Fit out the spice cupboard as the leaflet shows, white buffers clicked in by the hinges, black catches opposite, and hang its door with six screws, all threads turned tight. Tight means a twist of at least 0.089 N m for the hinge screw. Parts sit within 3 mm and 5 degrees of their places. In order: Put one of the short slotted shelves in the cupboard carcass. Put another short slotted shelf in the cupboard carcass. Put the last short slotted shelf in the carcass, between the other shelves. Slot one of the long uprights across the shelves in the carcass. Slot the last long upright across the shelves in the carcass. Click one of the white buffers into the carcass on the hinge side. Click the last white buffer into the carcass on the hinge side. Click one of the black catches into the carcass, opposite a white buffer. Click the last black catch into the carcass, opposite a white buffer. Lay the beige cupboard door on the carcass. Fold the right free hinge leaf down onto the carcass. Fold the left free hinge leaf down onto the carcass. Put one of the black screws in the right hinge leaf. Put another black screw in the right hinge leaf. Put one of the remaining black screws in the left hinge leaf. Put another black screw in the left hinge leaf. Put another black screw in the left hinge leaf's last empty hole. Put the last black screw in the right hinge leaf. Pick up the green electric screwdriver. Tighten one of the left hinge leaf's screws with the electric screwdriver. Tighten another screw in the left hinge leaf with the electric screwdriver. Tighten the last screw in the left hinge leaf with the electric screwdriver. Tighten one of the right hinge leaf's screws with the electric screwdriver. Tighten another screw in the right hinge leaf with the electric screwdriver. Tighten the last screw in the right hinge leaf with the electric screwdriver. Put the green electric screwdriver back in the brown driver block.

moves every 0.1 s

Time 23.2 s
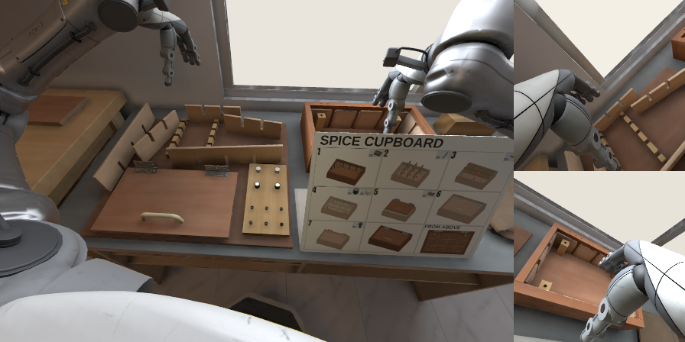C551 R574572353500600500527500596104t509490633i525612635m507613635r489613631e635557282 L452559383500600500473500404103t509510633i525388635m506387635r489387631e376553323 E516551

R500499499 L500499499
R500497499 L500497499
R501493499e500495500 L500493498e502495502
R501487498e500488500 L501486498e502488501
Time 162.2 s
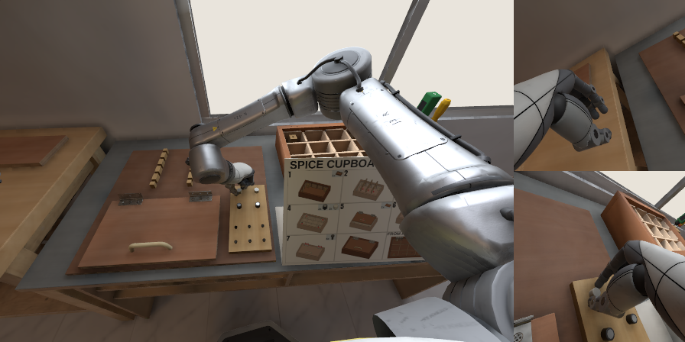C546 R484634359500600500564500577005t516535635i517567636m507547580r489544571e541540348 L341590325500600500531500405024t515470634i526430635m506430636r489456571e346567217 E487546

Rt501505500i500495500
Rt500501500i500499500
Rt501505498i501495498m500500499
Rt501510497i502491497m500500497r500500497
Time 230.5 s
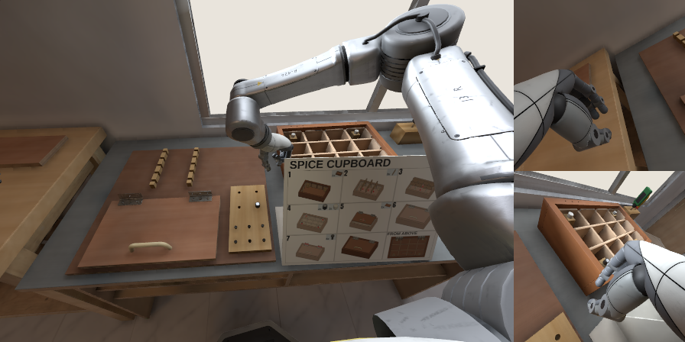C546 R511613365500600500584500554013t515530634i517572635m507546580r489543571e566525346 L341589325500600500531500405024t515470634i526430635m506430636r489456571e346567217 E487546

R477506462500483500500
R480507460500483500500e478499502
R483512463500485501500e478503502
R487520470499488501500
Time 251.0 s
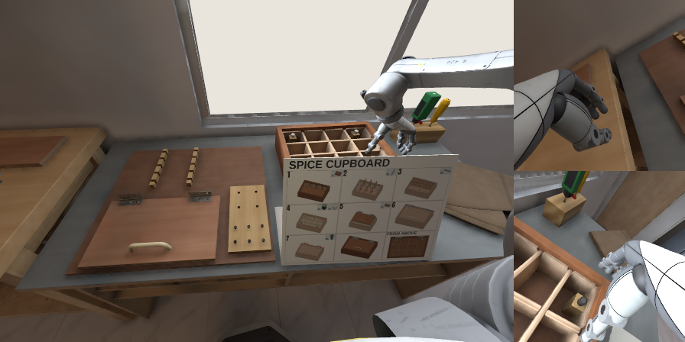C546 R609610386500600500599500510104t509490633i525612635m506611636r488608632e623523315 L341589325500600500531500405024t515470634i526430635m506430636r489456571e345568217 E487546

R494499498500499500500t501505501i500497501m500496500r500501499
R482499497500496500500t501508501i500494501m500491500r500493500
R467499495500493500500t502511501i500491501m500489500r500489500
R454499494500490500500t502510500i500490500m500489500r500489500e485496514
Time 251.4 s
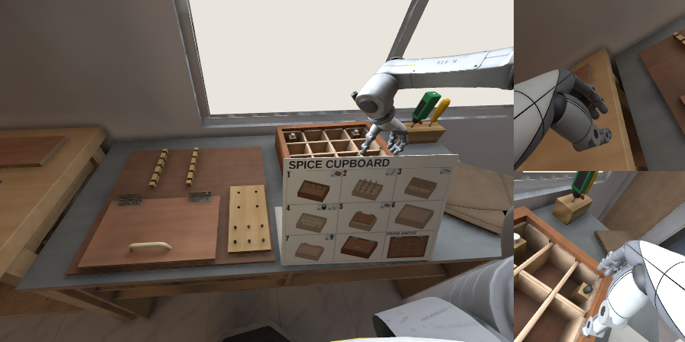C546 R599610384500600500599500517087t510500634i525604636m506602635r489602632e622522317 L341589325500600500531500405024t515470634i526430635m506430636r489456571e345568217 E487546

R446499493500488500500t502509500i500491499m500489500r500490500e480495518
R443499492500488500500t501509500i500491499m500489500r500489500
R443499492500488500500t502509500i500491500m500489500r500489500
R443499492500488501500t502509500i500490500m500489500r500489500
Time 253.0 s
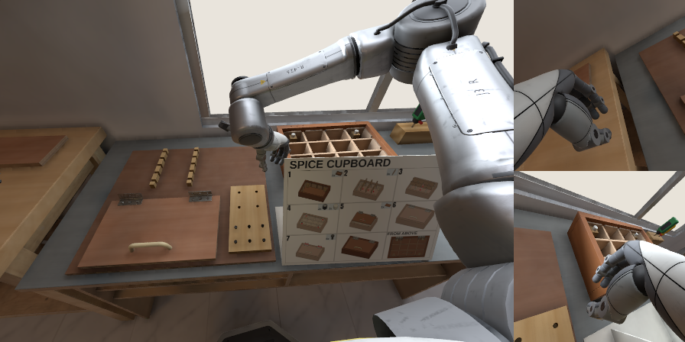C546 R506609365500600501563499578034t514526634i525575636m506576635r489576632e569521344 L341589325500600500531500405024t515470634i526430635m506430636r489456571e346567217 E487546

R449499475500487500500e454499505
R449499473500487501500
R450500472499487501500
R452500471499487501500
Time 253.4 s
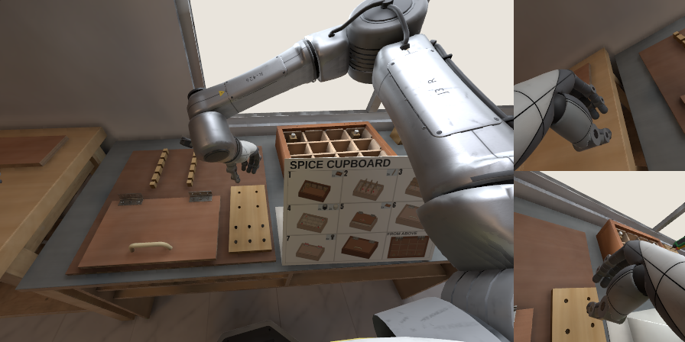C546 R485610354501600500547500588034t514526634i525575636m506576635r489576632e550521346 L341590325500600500531500405024t515470634i526430635m506430636r489456571e346568217 E487546

R452499469500487501500
R453499467500488501500
R454499465500488500500
R455499465500487500500
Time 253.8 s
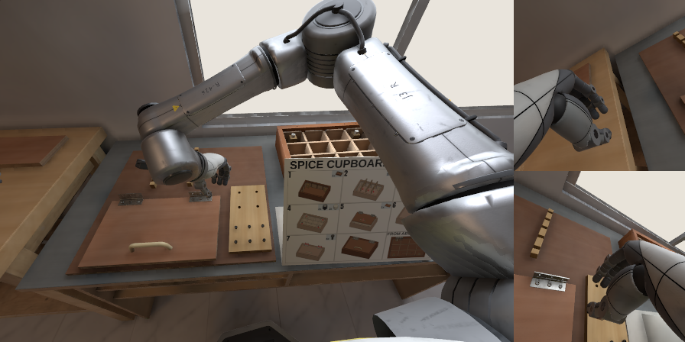C546 R465610340501600500531499595034t514526634i525575636m506576635r489576632e532522343 L341590325500600500531500405024t515470634i526430635m506430636r489456571e346568217 E487546

R455499465500487501500
R456499464500488501500
R457499464500488501500
R457499465500488501500
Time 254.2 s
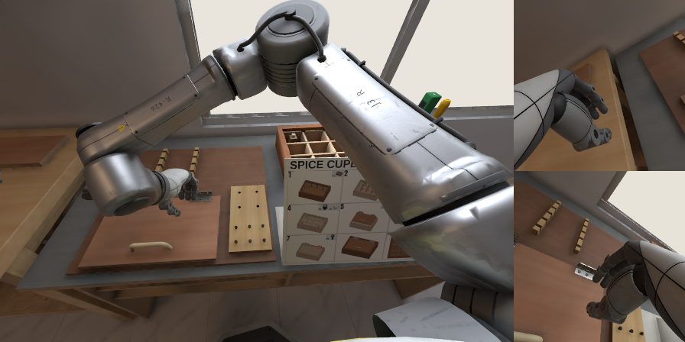C546 R447610326501600500514499599034t514526634i525575636m506576635r489576632e514523337 L341590325500600500531500405024t515470634i526430635m506430636r489456571e346567217 E487546

R459501466500488501500
R461503468500489501500
R465507471499490501500
R469513474499491501500
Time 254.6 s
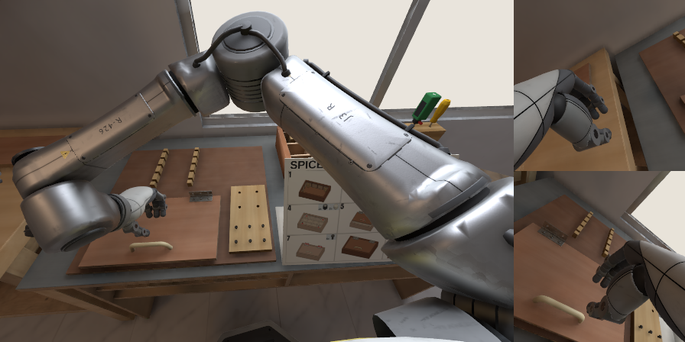C546 R431612313501600500499500600034t514526634i525575636m506576635r489576632e499525329 L342590326500600500531500405024t515470634i526430635m506430636r489456571e346567217 E487546

R477518480500493501500
R488522489
R497519496
R501510499500499501500
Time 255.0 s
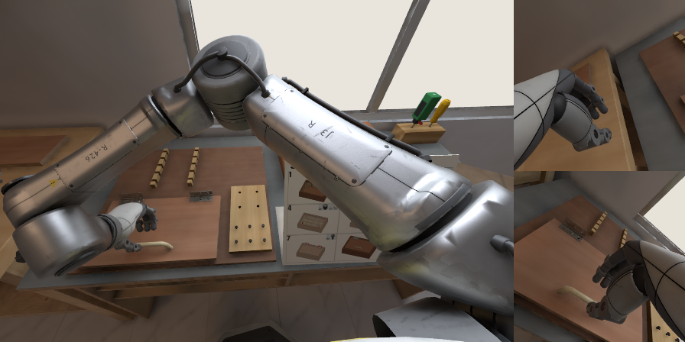C546 R425620309500600500494500600034t514526634i525575636m506576635r489576632e492531325 L342590326500600500531500405024t515470634i526430635m506430636r489456571e346567217 E487546

hold
R502499499500500500500
hold
hold
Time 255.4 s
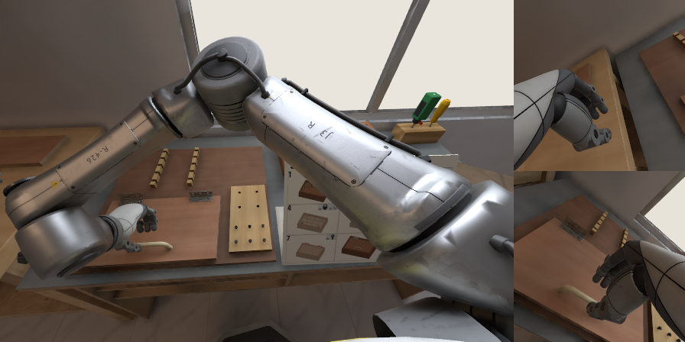C546 R425620309500600500493500600034t514526634i525575636m506576635r489576632e492532325 L342590326500600500531500405024t515470634i526430635m506430636r489456571e346567217 E487546

R501508500e501514503
R501517500e501529505
R502523500e501536505
R502523499e502535504
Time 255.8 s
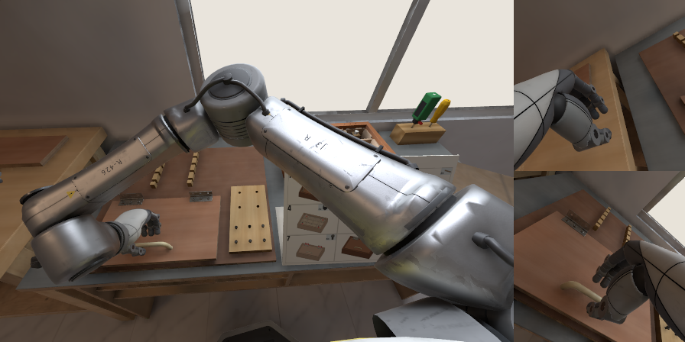C546 R426628309501600500493500600034t514526634i525575636m506576635r489576632e493540327 L342590326500600500531500405024t515470634i526430635m506430636r489456571e346567217 E487546

R501521499e501528502
R501518500e501523501
R501511500e501517500
Re501510500
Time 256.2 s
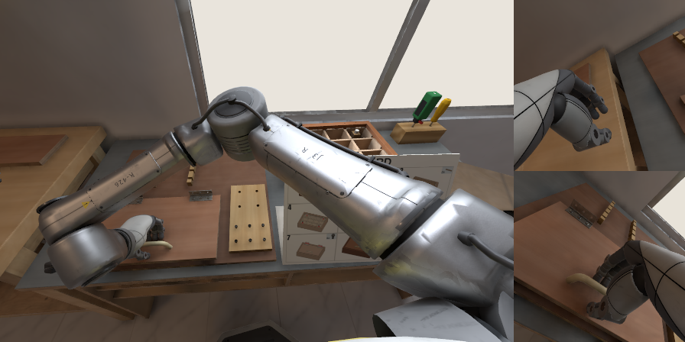C546 R425634309500600500493500600034t514526634i525575636m506576635r489576632e494551328 L342590326500600500531500405024t515470634i526430635m506430636r489456571e346568217 E487546

hold
hold
Rt500502500i500498500m500498500r500497500
Rt501505500i500495500m500495500r500494500
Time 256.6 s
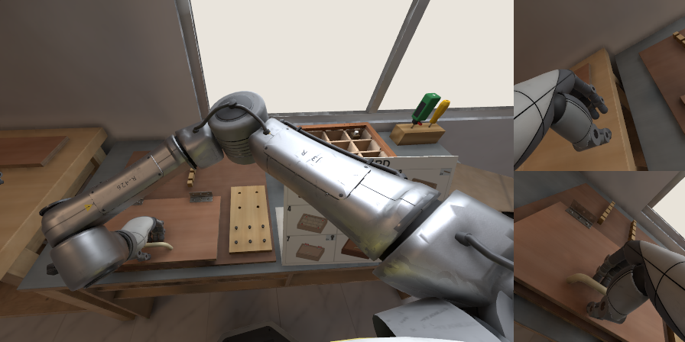C546 R425635309500600500493500600032t515527634i525574636m506575635r489575632e494551328 L342591326500600500531500405024t515470634i526430635m506430636r489456571e346568217 E487546

Rt501505500i500494500m500495500
Rt501505500i500494500m500495500r500494500
Rt501504500i500494500m500495500r500494500
Rt501504500i500494500m500495500r500494500
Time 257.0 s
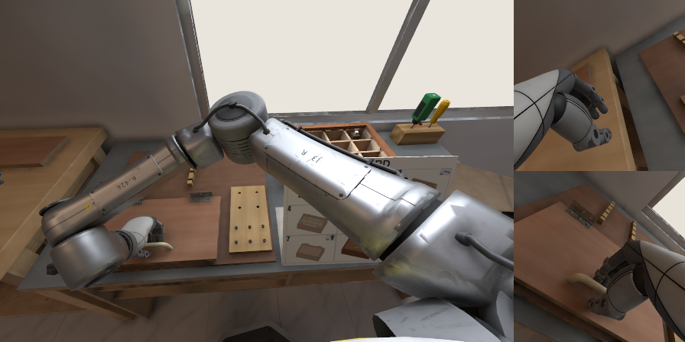C546 R425635309500600500493500600019t516533634i525567636m506568635r489567632e494551328 L342590326500600500531500405024t515470634i526430635m506430636r489456571e346568217 E487546

Rt501504500i500494500m500495500r500494500
Rt501504500i500494500m500495500r500494500
Rt501504500i500494500m500495500r500494500
Rt501504500i500494500m500495500r500494500
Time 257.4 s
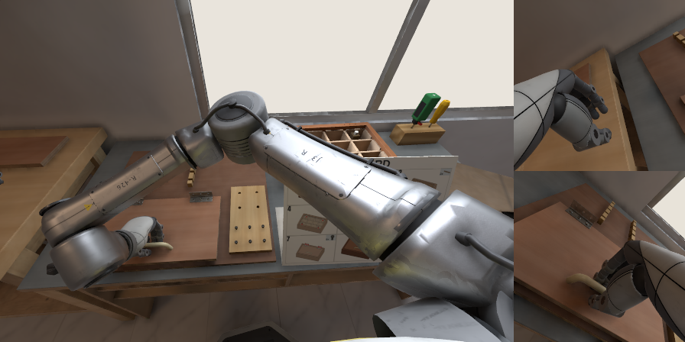C546 R425635309500600500493500600007t516537634i525559636m506562636r489560632e494551328 L342590326500600500531500405024t515470634i526430635m506430636r489456571e346568217 E487546

Rt501504500i500494500m500495500r500495499
Rt501504500m500495500
R501497500t501504500m500495500
R501488503504500501500t501504500
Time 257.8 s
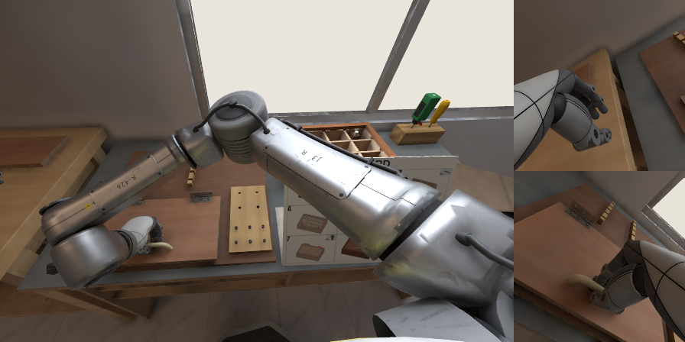C546 R425634310500600500493500600000t517540635i525556636m506556636r489556631e494551328 L342590326500600500531500405024t515470634i526430635m506430636r489456571e346568217 E487546

R501478507508500501500t501509497i498492497m500497498r500498500
R500473510511500501500t504532485i496481492m500493495r500496499
R500471511511500501500t508549470i493471485m499488492r500493497
R501473512510500500500t508551464i492467480m499487492r500491496
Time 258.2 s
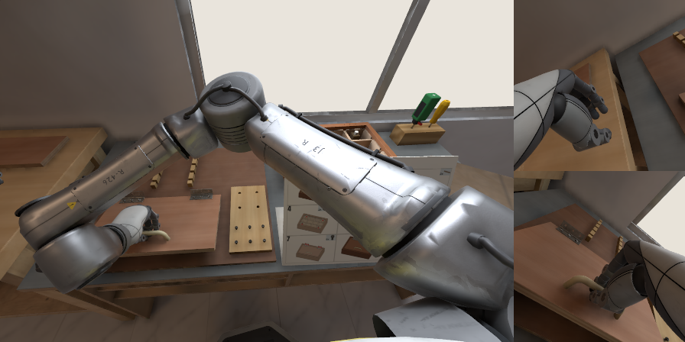C546 R425624315499599515493485599000t518544633i523555636m507551632r489554631e492543326 L342590326500600500531500405024t515470634i526430635m506430636r489456571e346568217 E487546

R501475513510500500500t508549466i493466479
R500476515510500500500t507548467i492467481m499490494
R499476516510500501500t507546468i491468481
R500478517510500501500t506544470i490467480
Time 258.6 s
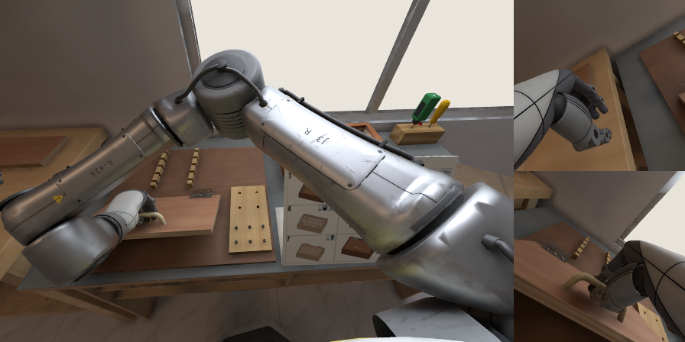C546 R425615322498596528494472596000t518548632i526555636m505545629r489550629e492535325 L342590325500600500531500405024t515470634i526430635m506430636r489456571e346568217 E487546

R500480517510500500500t506543470i490465479m500495497
R500480519510500500500t506543470
R500480519510500501500t506543471r500498499
R501477514508500501500t506543470
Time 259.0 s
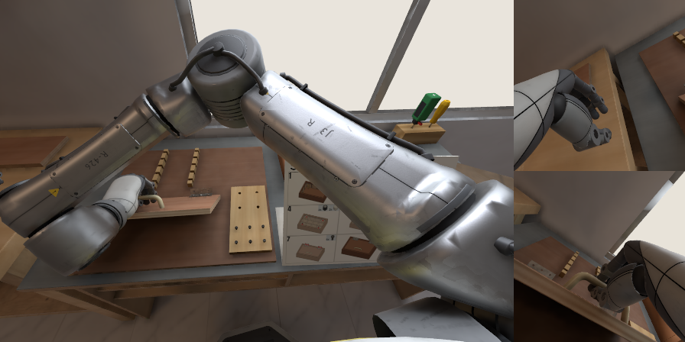C546 R424608330497591541494459591000t519549631i526555636m506544629r488549629e492529324 L342590325500600500531500405024t515470634i526430635m506430636r489456571e346568217 E487546

R501474507505500500500t505542471i489465478
R501473502t505542471i489464478m500495497
R501476500t505542471e504491500
R501484499501500500500t505542471e503495500
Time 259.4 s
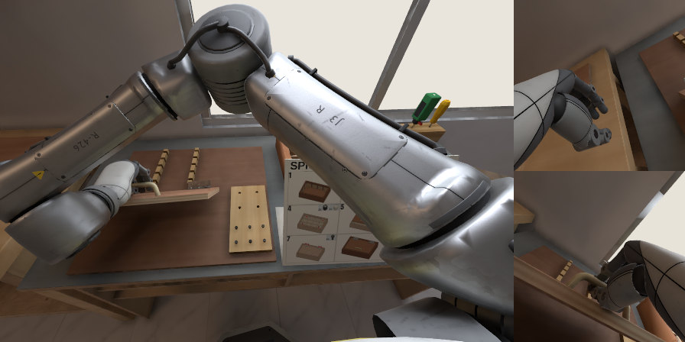C546 R424598332497590543494457590000t519549631i526555636m505544629r488549629e493523324 L342590325500600500531500405024t515470634i526430635m506430636r489456571e346567217 E487546

R502492499t505542471
R502495499t505542471
Rt505542471i488464477
Rt505542471
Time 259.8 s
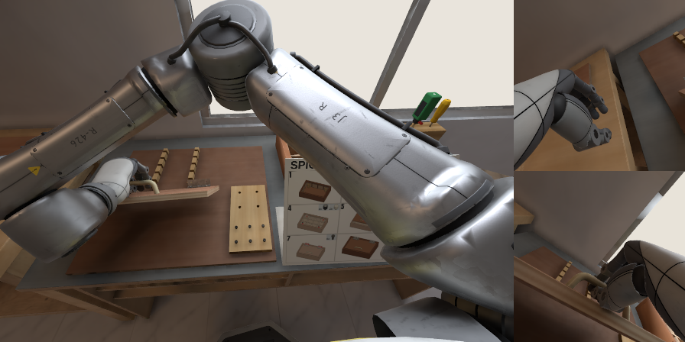C546 R424597332498590543494457590000t519549631i526555636m505544629r488549629e494522324 L342590325500600500531500405024t515470634i526430635m506430636r489456571e346567217 E487546

Rt504542472
R501490499t504542472i488465478
R501478499t504542472m500495497e501481494
R503464500t504542472e504468491
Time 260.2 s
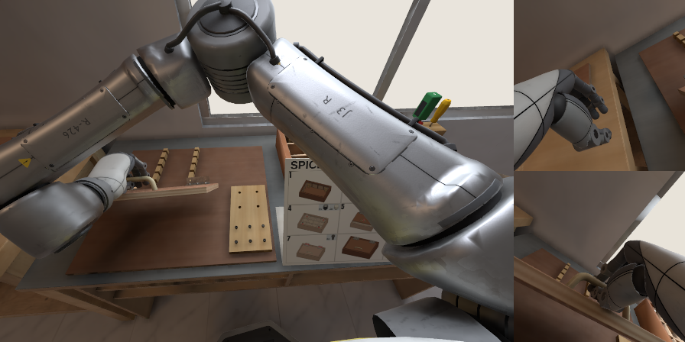C546 R424592332498590543494457590000t519549632i526554636m505543629r488549629e494519323 L342590325500600500531500405024t515470634i526430635m506430636r489456571e346567217 E487546

R506455502t504542472e511465494
R514455510t504542472e521470503
R524462521501500500500t504542472i488464477m500495496r501498500e531476511
R532472529t504542472e537481516
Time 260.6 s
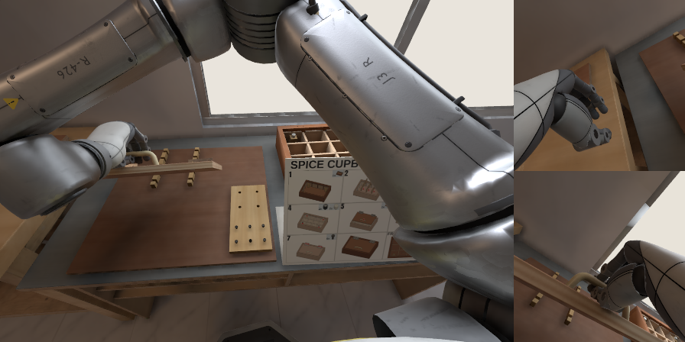C546 R430576338497590544494456590000t519549632i526554636m505543629r489549630e503506324 L342590326500600500531500405024t515470634i526430635m506430636r489456571e346567217 E487546

R536480533t504541472e540486517
R537486534t503541472r500497499e541490517
R537491533t503541472e541494516
R537492533t503541472e541496515
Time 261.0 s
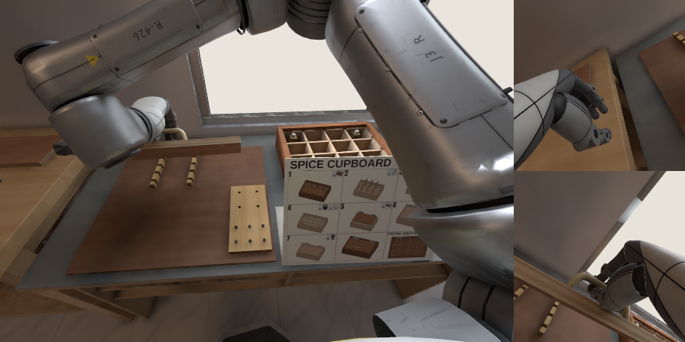C546 R445572353497590544494456590000t518549632i526554636m505543628r489549630e521501331 L342589325500600500531500405024t515470634i526430635m506430636r489456571e346567217 E487546

R538494534t503541472r500496498e541497513
R539494534t503541473e542498511
R539495532t503541473m500495496e542499509
R540495532t503541473e543500508
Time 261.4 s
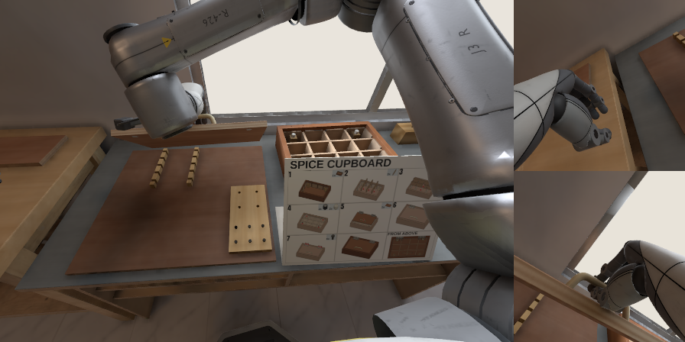C546 R460571367497590544494456590000t518549632i526554636m505543628r489548630e539500336 L341589325500600500531500405024t515470634i526430635m506430636r489456571e346567217 E487546

R541495531t503541473e543500505
R542495529t503541473e544501503
R543495527t503541473e544501501
R544494525t502541473e544501499
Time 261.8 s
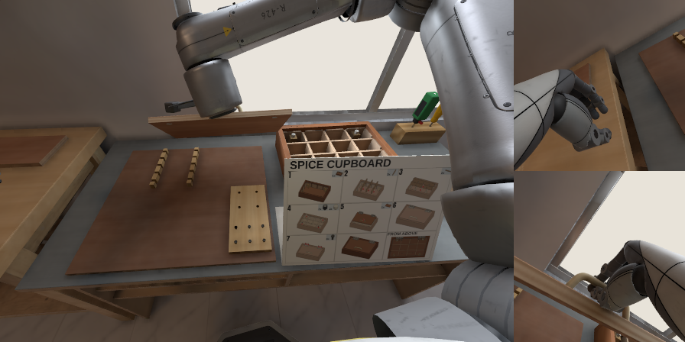C546 R477571380497590544494456590000t518549632i526554636m505543628r489548630e558500337 L341590325500600500531500405024t515470634i526430635m506430636r489456571e346568216 E487546

R546495524501501501500t502541473
R546495522t502541473e547509496
R547495521t502541473e547509493
R548495519t502541473i488463476e545506490
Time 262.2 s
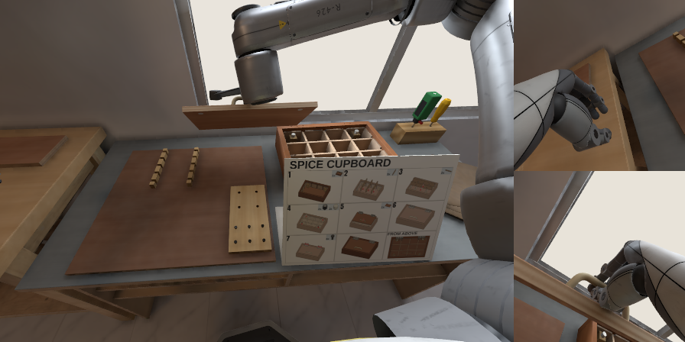C546 R496570389497590544495456590000t518549632i526554636m505543628r489548630e577502335 L341589325500600500531500405024t515470634i526430635m506430636r489456571e346567216 E487546

R549494516t502540474m500494496e543504487
R550494514t502540474e543504484
R551495512t502540474e542505481
R551496511t502540474e540505479
